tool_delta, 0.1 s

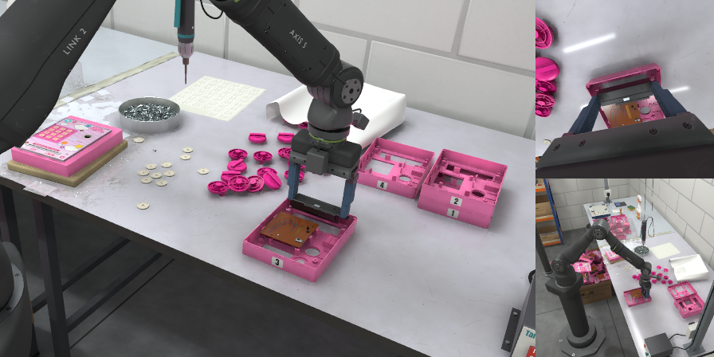R 133 563 899, 0 100 0, 88 0 -48, 91. Camera 1364, 4 50 86, 100 -8 0

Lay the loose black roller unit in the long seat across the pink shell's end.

R500500516500500500466
